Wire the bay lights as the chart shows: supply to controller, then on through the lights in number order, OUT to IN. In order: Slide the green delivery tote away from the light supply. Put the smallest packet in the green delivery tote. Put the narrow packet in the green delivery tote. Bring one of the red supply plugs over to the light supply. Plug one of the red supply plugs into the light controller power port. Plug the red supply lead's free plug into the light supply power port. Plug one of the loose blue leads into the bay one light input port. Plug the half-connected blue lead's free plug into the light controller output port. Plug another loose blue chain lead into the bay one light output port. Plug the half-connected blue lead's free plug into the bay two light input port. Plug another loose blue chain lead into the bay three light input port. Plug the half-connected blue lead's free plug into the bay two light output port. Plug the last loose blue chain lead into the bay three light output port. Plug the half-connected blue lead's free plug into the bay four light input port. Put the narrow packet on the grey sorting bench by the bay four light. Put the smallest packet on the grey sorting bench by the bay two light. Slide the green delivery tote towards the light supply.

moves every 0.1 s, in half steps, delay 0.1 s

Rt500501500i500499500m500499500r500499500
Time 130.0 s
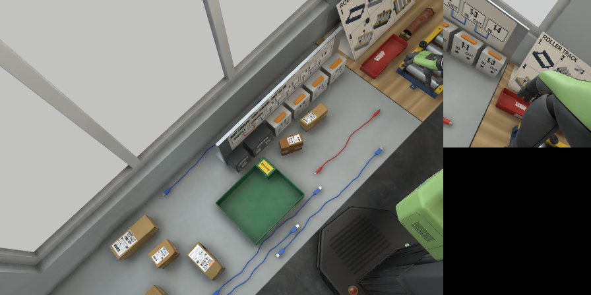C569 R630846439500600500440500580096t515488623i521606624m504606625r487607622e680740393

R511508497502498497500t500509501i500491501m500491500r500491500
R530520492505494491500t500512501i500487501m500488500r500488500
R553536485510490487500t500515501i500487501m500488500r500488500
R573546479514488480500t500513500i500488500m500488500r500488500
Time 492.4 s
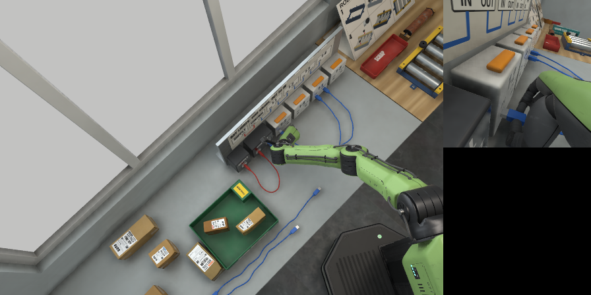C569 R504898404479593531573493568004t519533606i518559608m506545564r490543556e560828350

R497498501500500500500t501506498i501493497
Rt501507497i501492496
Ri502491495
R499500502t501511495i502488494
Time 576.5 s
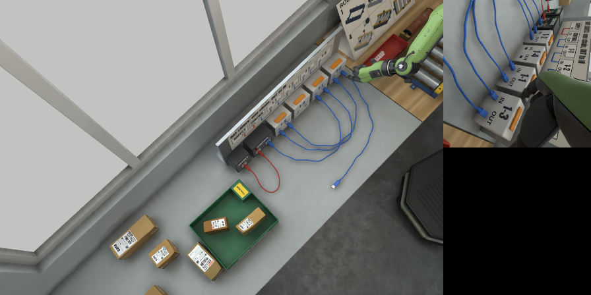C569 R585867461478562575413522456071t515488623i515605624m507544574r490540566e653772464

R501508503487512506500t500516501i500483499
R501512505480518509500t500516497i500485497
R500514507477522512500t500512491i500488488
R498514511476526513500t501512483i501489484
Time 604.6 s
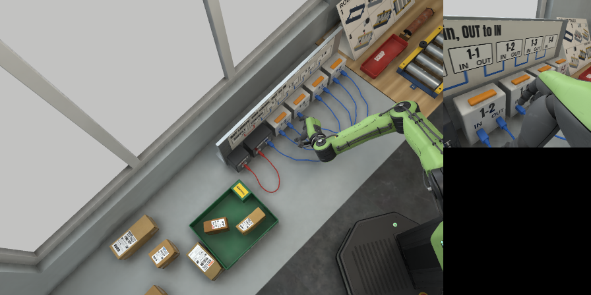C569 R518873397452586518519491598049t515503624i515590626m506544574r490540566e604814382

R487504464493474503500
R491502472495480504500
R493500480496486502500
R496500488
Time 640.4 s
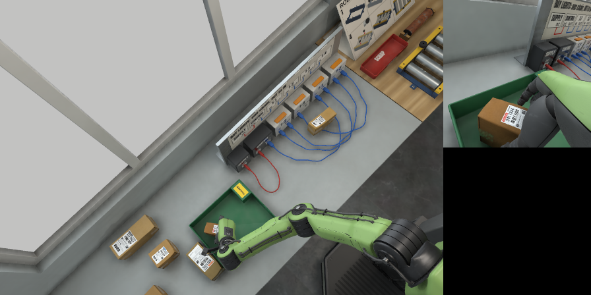C569 R435881300463593505519502598043t515507624i515586625m507544574r490540566e515825300

Rt500504500i500496500
Rt500504500i500496500
Rt500504500i500495500
Rt500504500i500495500
Ri500495500
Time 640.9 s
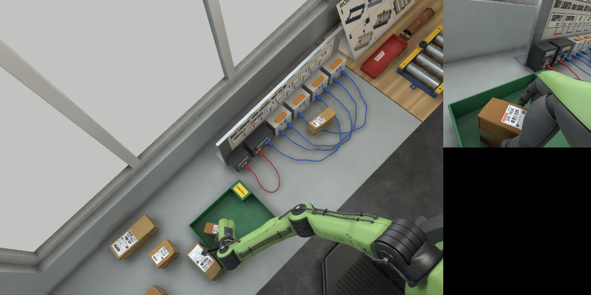C569 R435881300463593505519502598035t515512624i515580625m507544574r490540566e515825300

Rt500503500i500495500
Rt500504500i500495500
Rt500504500i500498500
Rt500504500i501500500
Ri501495499
Rt501513498i502484497m500500498r500501498
Rt502522495i503476494m500500497r500500497
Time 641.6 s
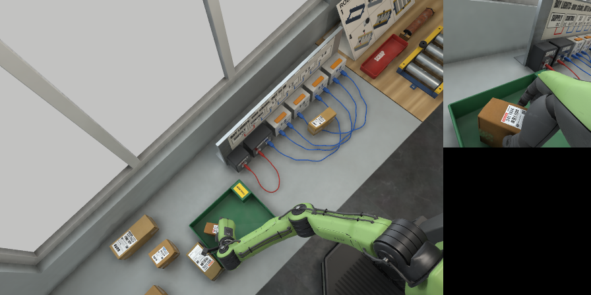C569 R435881301463593505519502598027t515517624i515574625m507544573r490541565e515825300

Rt502526494i503474493m500500497r500500497
Rt502527493i503474493m500500497r500500497
Rm500500497
Rm500500497r500500497
R500502500m500500497r500500497
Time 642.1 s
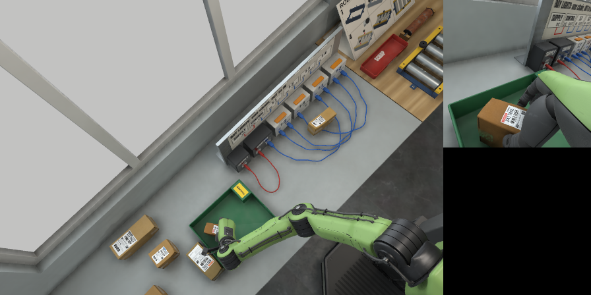C569 R435881301463593505519502598026t515518624i516573625m507544568r490541562e515825300

R501492498501500503500
R500476500502500504500m500500497r500501497
R496450500504500505500t502523495i502478494m500500497r500501497
R490430501506500506500t502518497i501482496
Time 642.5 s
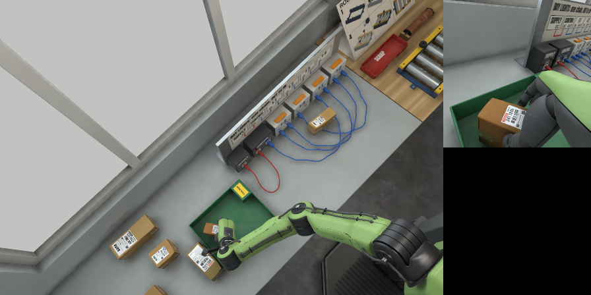C569 R434877300461592507519501598026t515518624i516573625m507544564r490542558e515824302

R478410498506496506500t502520496i502481495m500501498r500501498
R464408497507488504500t502523495i503478495r500501498
R452432495503478502500t502526494i503476494
R450468491503470499500t502527493i503475493
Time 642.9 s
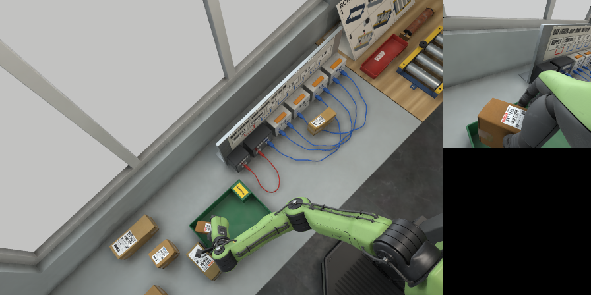C569 R427860300458591507511497599026t515518624i515573625m507545563r490543556e511819304

R456496488501466498500
R463508487502468497500
R475510487501476498500
R485508491501484498500
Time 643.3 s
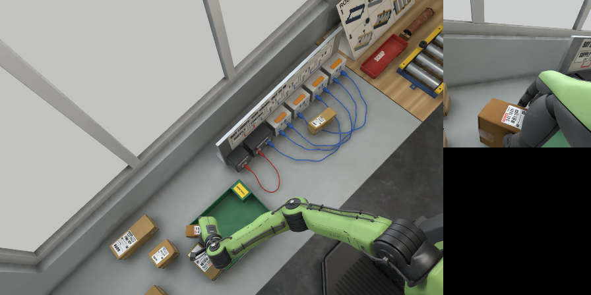C569 R419860297460592499490497599026t515518624i515574625m507545563r490543556e509818303

R492504493500492500500
hold
hold
hold
B498500500
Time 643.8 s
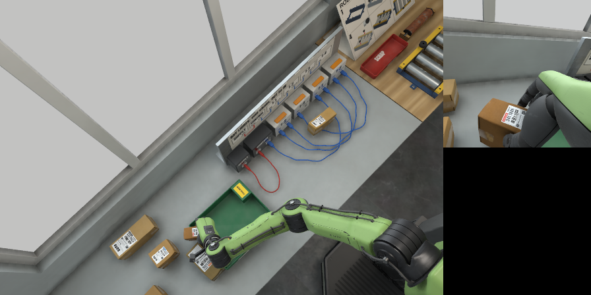C569 R418861297460592497486497599026t515518624i515574625m507545563r490543556e509818303

B493500500
R502498501 B485500500
B476500500
B468500500
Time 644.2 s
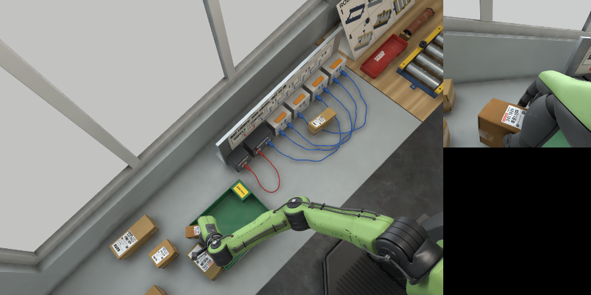C569 R422861300460592498486496599026t515518624i515574625m507545563r490543556e513818306

B460500499
B453500499
B447500499
B441500500
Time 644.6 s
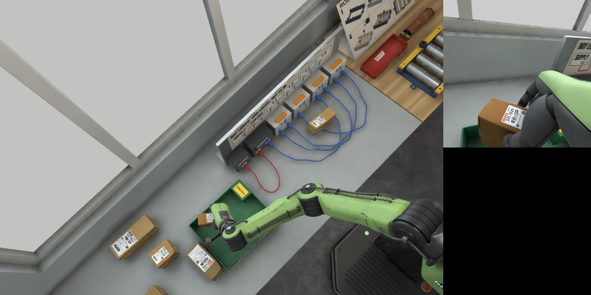C569 R436861313460592498486497599026t515518624i515574625m507545563r490543556e527818319

B435500500
B431500499
B429500499
B427500499
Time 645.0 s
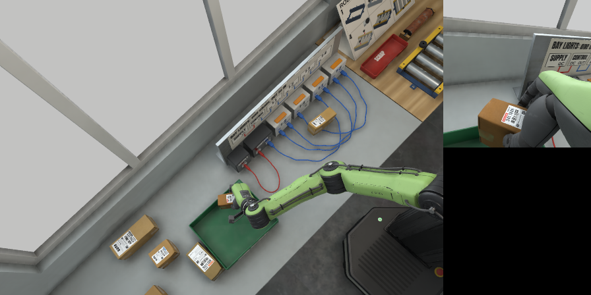C569 R456861333460592498487497599026t515518624i515574625m507545563r490543556e547818338

B425500499
B424500499
B425500499
B427500499
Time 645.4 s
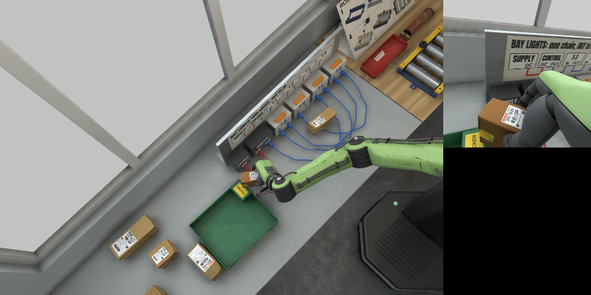C569 R479861354460592498487497599026t515518624i515574625m507545563r490543556e570818359

B429500499
B433500499
B438500500
B442500500
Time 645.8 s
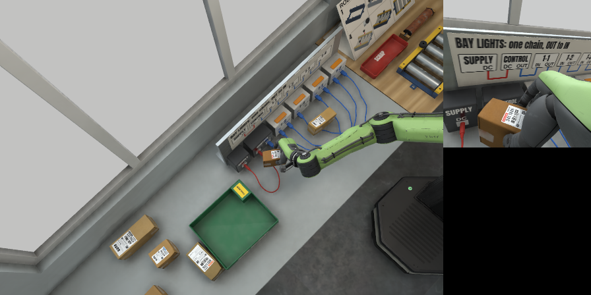C569 R500861373460592498487497599026t515518624i515574625m507545563r490543556e591818378

B448500500
B455500499
B463500499
B470500499
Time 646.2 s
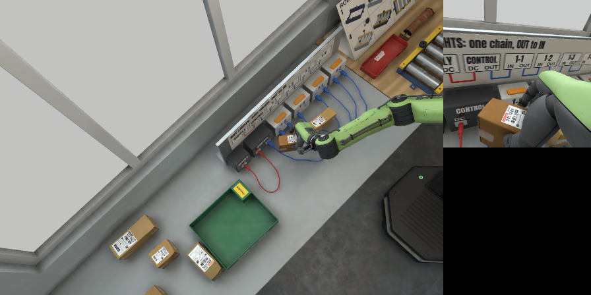C569 R514861387460591498487497599026t515518624i515574625m507545563r490543556e605818392

B478500500
B486500500
hold
hold
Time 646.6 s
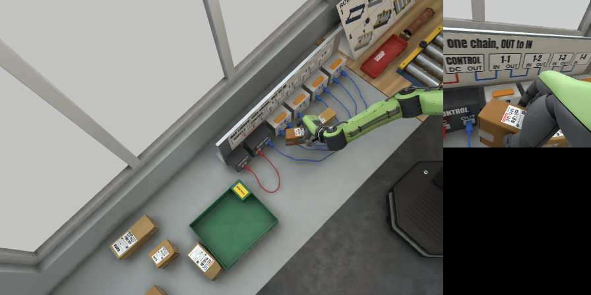C569 R519861391460591498487497599026t515518624i515574625m507545563r490543556e610818396

hold
hold
hold
R503500499
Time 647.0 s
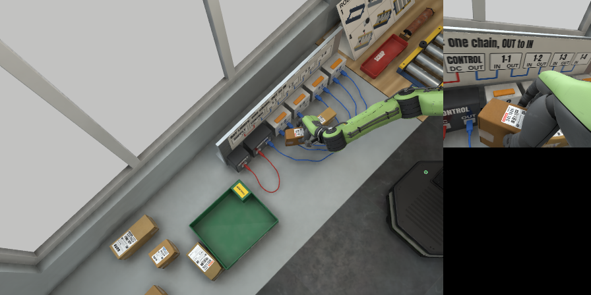C569 R518861391460592498487497599026t515518624i515574625m507545563r490543556e610818396

R495516492498494499500
R489536487497488498500
R488552486495484497500
R490556489496484495500
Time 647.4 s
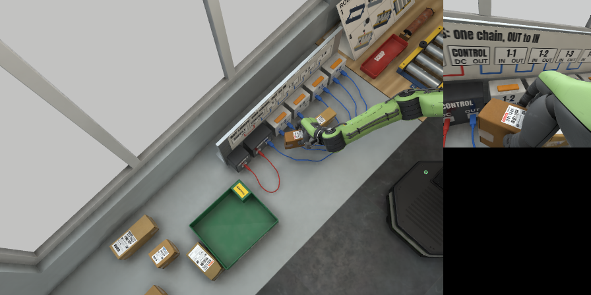C569 R517868389461592493480499598026t515518624i515574625m507545563r490543556e610820394

R497552493498486496500
R499544497497490498500
R502534501
R500522500498498499500
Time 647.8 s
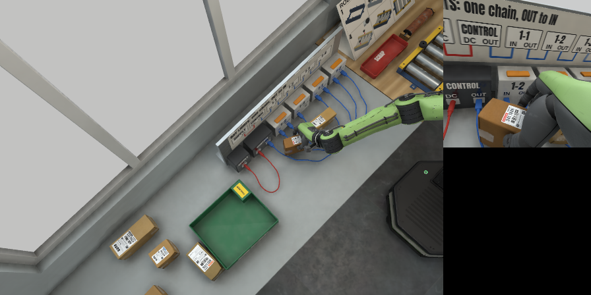C569 R516877388464593489473502596026t515518624i515574625m507545563r490543556e611821391

R500516500498498499500
R500514500
hold
hold
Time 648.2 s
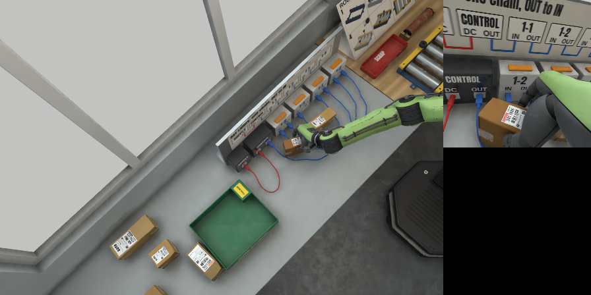C569 R516880388465593487472503596026t515518624i515574625m507545563r490543556e611822390

R501500498
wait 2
R500500500
Rt501513498i502486498
Rt500501500i500499500
R500500500t500499500i500501500
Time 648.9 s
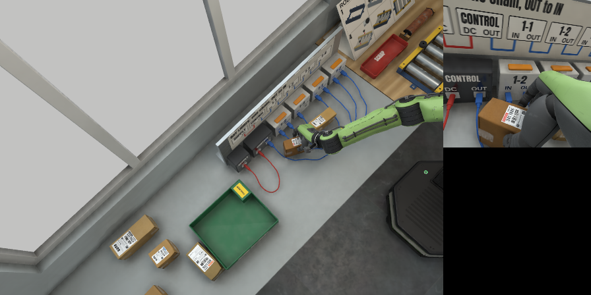C569 R516880388465593487472503596027t515518624i515574626m507545563r490543556e611822390

Rt500498500i500502500
Rt500497500i500503500
Rt500493500i500507500m500499503r500499502
Rt500486500i500514500m500499506r500498506
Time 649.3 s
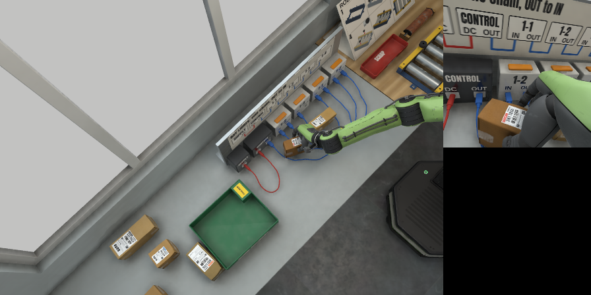C569 R516880388465593487472503596032t515514624i515578626m507545563r490543556e611822390

Rt500489500r500497507
Rm500500506r500498506
Rt500499500m500500506r500500504
Rr500500503
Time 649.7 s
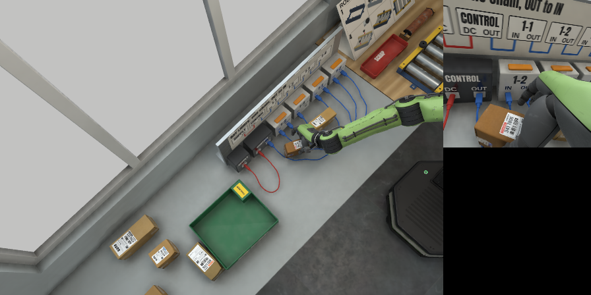C569 R516880388465593487472503596050t515502625i515591626m507544570r490540564e611822390

hold
R501488498
R501470498503502502500
R500458500504502500500
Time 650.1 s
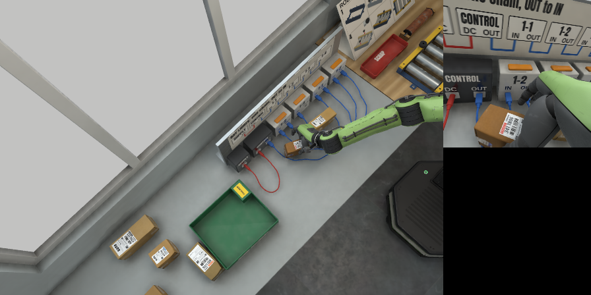C569 R516879388465593488473502596050t514503625i515591626m507544574r490540566e611822391

R500458500504502500500
R499470497
R501486498502500501500
hold
